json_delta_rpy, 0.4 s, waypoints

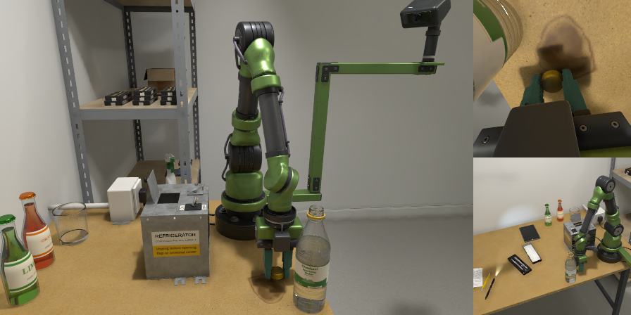R 240 50 21, 0 0 -100, -4 -100 0, 30. Camera 815 -86 467, -95 7 -30, 8 100 0

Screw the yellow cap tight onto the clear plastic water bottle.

{"arm": {"position": {"x": -7.5, "y": -5.8, "z": 71.0}, "rotation": {"roll": -0.5, "pitch": -0.1, "yaw": 4.8}, "grip": 0.00}}
